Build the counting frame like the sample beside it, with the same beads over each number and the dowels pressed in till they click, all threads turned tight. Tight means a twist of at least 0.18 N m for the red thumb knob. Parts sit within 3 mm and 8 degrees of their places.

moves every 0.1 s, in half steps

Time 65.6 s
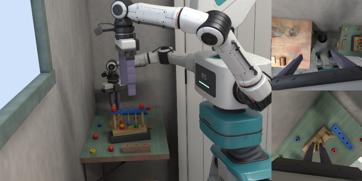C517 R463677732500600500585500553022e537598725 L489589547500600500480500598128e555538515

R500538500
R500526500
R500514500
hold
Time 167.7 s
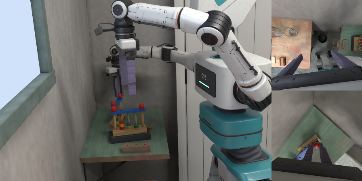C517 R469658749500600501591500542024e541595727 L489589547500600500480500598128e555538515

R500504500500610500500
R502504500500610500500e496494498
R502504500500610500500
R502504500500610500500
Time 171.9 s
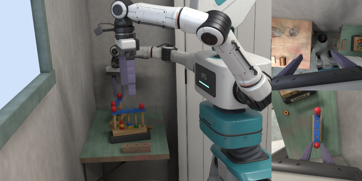C517 R469658749500600499403500523035e541596727 L489589547500600500480500598128e555537515

R500498500500390500500
R500498500500390500500e498492500 Le500502500
R500500500500390500500
R498500500500390502500
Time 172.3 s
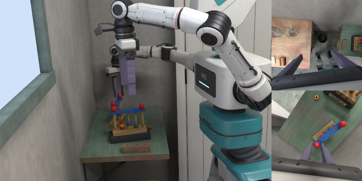C517 R469658749500600499419500442035e540595727 L489589547500600500479500598128e555538515

R500500500500390500500
R502500500500390500500
R500500500500390500500
R500500500500390500500
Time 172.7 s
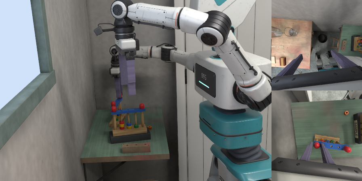C517 R469658749501600500490500401035e540595727 L489589547500600500480500598128e555538515

R500500500500390500500
R500500502500392500500
R500500502500392500500
R500500500500390500500
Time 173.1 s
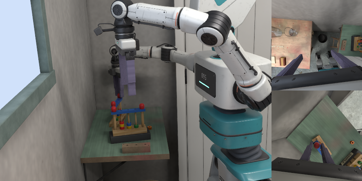C517 R469658749501600500567500426035e540595727 L489589547500600500480500598128e555538515

R500500500500390500500e502494498
R500500500500390500500
R500500500500390500500
R500502500500390498500
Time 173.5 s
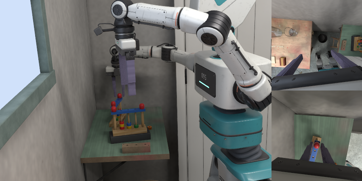C517 R469658749500600501600500501035e541595727 L489589547500600500480500598128e555538515

R500500500500390498500
R500500500500392500500
R500500500500400500500
R500500500500414500500
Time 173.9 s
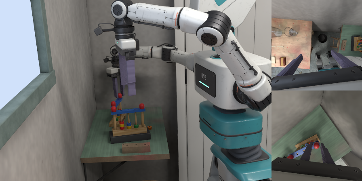C517 R469658749500600501568499574035e541595727 L489589547500600500480500598128e555538515

R500500500500450500500
R500500500500484500500
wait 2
R500500500500500500465
hold
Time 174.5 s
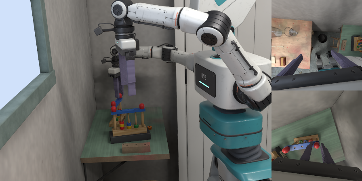C517 R469658749500600501549500587035e541595727 L489589547500600500480500598128e555538515

hold
hold
hold
hold
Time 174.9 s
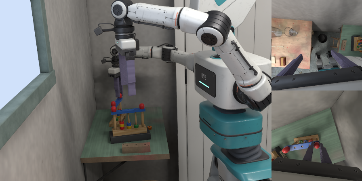C517 R469658749500600501549500587024e541595727 L489589547500600500480500598128e555538515

R500502500500516500500
R500502500500546500500
R500504500500574500500
R500504500500596500500
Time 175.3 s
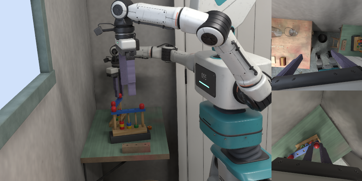C517 R469658749500600501581500559024e541596727 L489589547500600500480500598128e555538515

R500504500500606500500e498494498
R500504500500610500500
R500504500500610500500
R500504500500610500500
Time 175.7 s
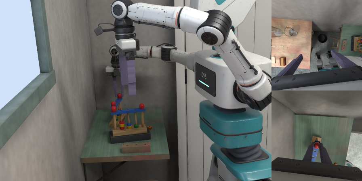C517 R469658749501600501598499479024e540595727 L489589547500600500480500598128e555537515

R500504500500610500500
R502504500500610500500
R500504500500610500500
R500504500500610500500
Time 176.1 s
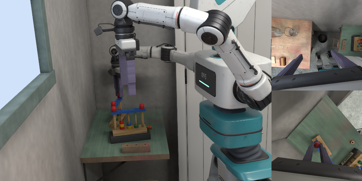C517 R469658749501600500549500413024e540595727 L489589547500600500480500598128e555537515

R500504500500610500500
R500504500500610500500
R500504500500610500500e502494500 Le500502500
R500504500500610500500
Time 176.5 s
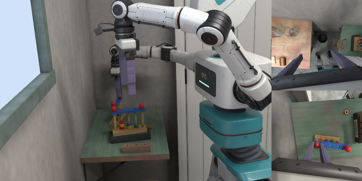C517 R469658749501600499478500402024e540595727 L489589547500600500480500598128e555537515

R500504500500610500500
R500504500500610500500
R500504500500610500500
R500504500500610500500
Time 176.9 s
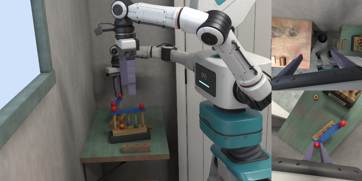C517 R469658749500600499408500462024e540595727 L489589547500600500480500598128e555537515

R500504500500608500500
R500504500500608500500
R500504500500610500500
R500504500500610500500
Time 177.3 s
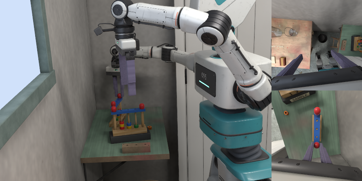C517 R469658749499600500410500543024e541595727 L489589547500600500480500598128e555537515

R500504500500610500500
R500504500500610500500
R500504500500606500500e502494500 Le500502500
R500504500500596500500
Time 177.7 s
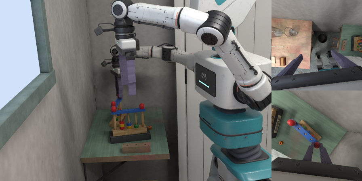C517 R469658749499600500470500595024e541595727 L489589547500600500480500598128e555537515

R500504500500570500500
R500504500500532500500
hold
hold
R500504500500500500510
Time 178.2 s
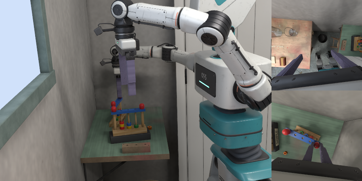C517 R469658749499600500492500600024e541595727 L489589547500600500480500598128e555538515

hold
hold
hold
R500502500500498500500
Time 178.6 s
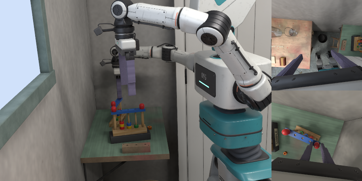C517 R469659749499600500492500600034e541595727 L489589547500600500480500598128e555538515

hold
R500498500500494500500
R498500500500470500500
R498500500500440500500
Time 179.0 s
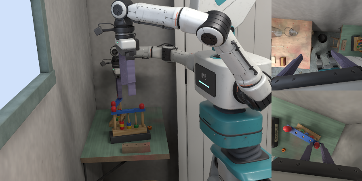C517 R469659749499600500476500597034e541595727 L489589547500600500480500598128e555538515

R500500500500414500500
R502500500500398500500
R500500500500392500500
R500498500500390500500
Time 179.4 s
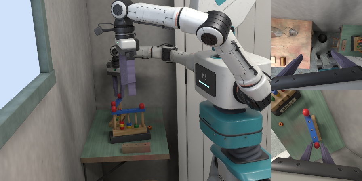C517 R469658749499600499415500552034e541595727 L489589547500600500480500598128e555538515

R500498500500390500500
R500500500500390500500
R500500500500390500500
R500500500500390500500e500494500 Le500502500
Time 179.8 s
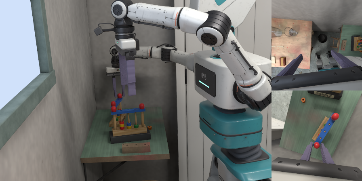C517 R469658749500600499404500470034e540596727 L489589547500600500480500598128e555538515

R500500500500390500500
R500498500500390502500
R500500500500390500500
R500500500500390500500
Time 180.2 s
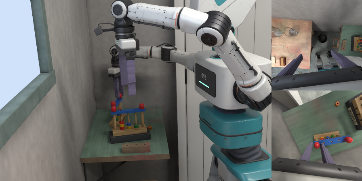C517 R469658749501600499459500409034e540595727 L489589547500600500480500598128e555538515

R500500500500390500500
R500500500500390500500
R500500500500390500500
R500500500500392500500
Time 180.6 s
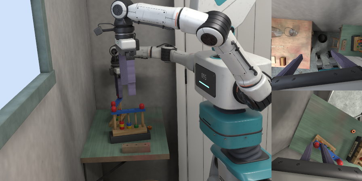C517 R469658749501600500541500409034e540595727 L489589547500600500480500598128e555538515

R500500502500392500500
R500500502500390500500e500494498
R500500500500390500500
R500500500500390500500
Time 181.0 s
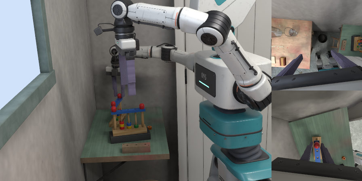C517 R469658749500600501592500460034e540595727 L489589547500600500480500598128e555538515

R500502500500390500500
R500500500500390500500
R500500500500390498500
R500500500500392498500
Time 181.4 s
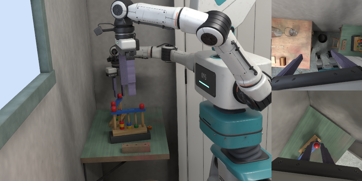C517 R469658749500600501591500542034e541595727 L489589547500600500480500598128e555538515

R500500500500400500500
R500500500500414500500
R500500500500450500500
R500500500500484500500
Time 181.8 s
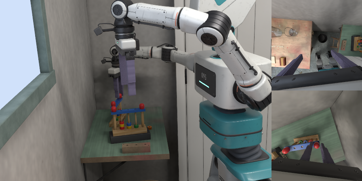C517 R469658749500600501550500587034e541596727 L489589547500600500480500598128e555538515

hold
hold
R500500500500500500465
hold
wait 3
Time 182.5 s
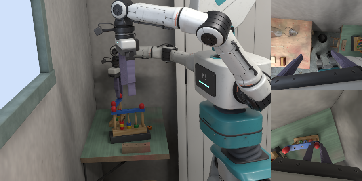C517 R469658749500600501549500587025e541596727 L489589547500600500480500598128e555538515

hold
R500500500500516500500
R500502500500546500500
R500504500500574500500
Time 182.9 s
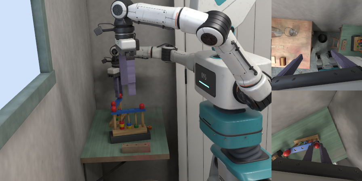C517 R469658749500600501558500582025e541596727 L489589547500600500480500598128e555538515

R500504500500596500500e500494500 Le500502500
R500504500500606500500
R500504500500610500500
R500504500500610500500
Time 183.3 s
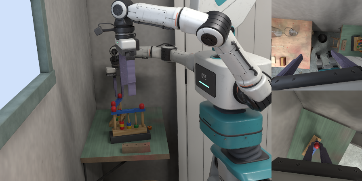C517 R469658749500600501599499511025e540595727 L489589547500600500480500598128e555538515

R500504500500610500500
R500504500500610500500
R500504498500610500500
R500504498500610500500
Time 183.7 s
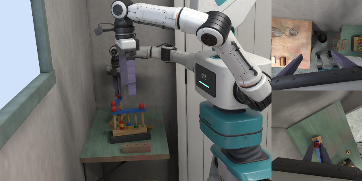C517 R469658749501600500574500433025e540595727 L489589547500600500480500598128e555538515

R500504500500610500500
R500504500500610500500
R500504500500608500500e502494500 Le500500500
R500504500500608500500
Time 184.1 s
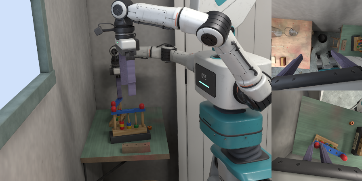C517 R469658749501600500499500400025e540595727 L489589547500600500480500598128e555538515

R500504498500610500500
R500504498500610500500
R500504500500610500500
R500504500500610500500
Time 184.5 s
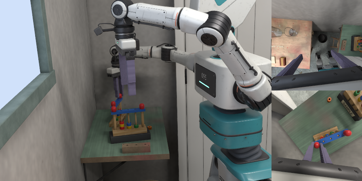C517 R469658749500600499425500434025e540595727 L489589547500600500480500598128e555538515

R500504500500610500500
R500504500500610500500
R500504500500610500500
R500504500500610500500
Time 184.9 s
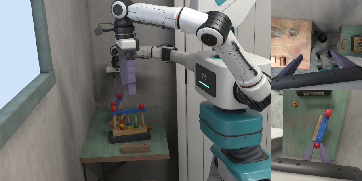C517 R469658749500600499401500513025e541596727 L489589547500600500480500598128e555538515

R500504500500610500500
R500504500500610500500e502494500
R500504500500610500500
R500504500500604500500
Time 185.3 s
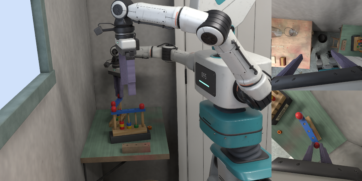C517 R469658749499600500444500583025e541595727 L489589547500600500480500598128e555537515

R500504500500596500500
R500504500500570500500
R500504500500532500500
hold
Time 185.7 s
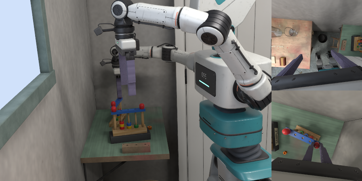C517 R469658749499600500492500600025e541595727 L489589547500600500479500598128e555537515

hold
R500504500500500500510
hold
hold
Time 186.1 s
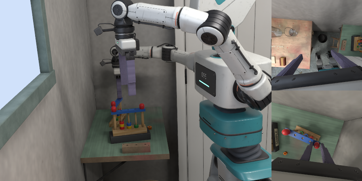C517 R469659749500600500493500600035e541595727 L489589547500600500480500598128e555537515

hold
R500498500500494500500
R500498500500468500500
R500500500500438500500
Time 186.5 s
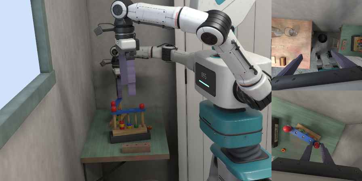C517 R469659749499600500475500597035e541595727 L489589547500600500480500598128e555537515

R500500500500412500500
R500498500500394500500
R500498500500388500500
R500498500500388500500
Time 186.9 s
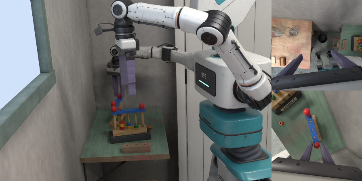C517 R469658749500600500413500550035e541596727 L489589547500600500480500598128e555537515

R500500500500388500500
R500500500500388500500
R500500500500388500500e500492500 Le500502500
R500500500500388500500
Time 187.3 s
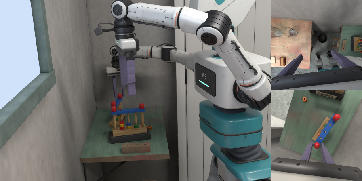C517 R469658749500600499406500467035e541595727 L489589547500600500480500598128e555537515

R500498500500388500500
R500500500500386500500
R500500500500386500500
R500500500500388500500
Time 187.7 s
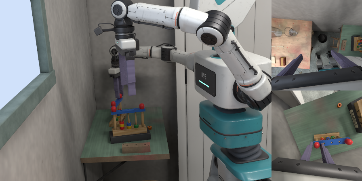C517 R469658749501600500465500406035e540595727 L489589547500600500480500598128e555537515

R500502500500388500500
R500500500500390500500
R500500500500398500500
R500500500500412500500
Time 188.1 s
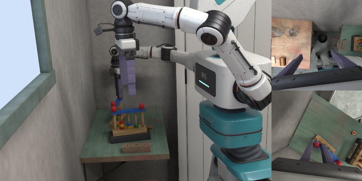C517 R469658749501600500543500410035e540595727 L489589547500600500480500598128e555537515

R500500500498448500500
R500500500498482500500
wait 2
R500500500500500500465
hold
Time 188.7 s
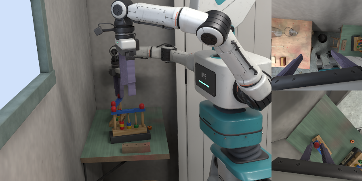C517 R469658749501600500557499418035e540595727 L489589547500600500480500598128e555537515

hold
hold
hold
hold
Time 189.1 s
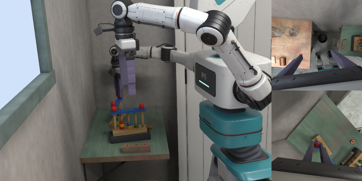C517 R469658749501600500557499418025e540595727 L489589547500600500480500598128e555537515

R500500500500506500500
R500502500500528500500
R500506500500556500500
R500510500500578500500
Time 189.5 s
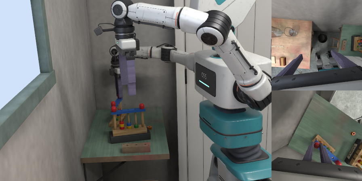C517 R469658749501600499530499404025e540596727 L489589546500600500480500598128e555537515

R500512500500594500500
R500516500500600500500
R500518500500600500500
R500518500500600498500
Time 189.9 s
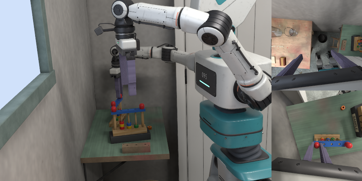C517 R469658749500600500456499410025e541596727 L489589546500600500480500598128e555537515

R500518500498600498500
R500518500498602498500
R500518500498600498500
R500518500500592500500
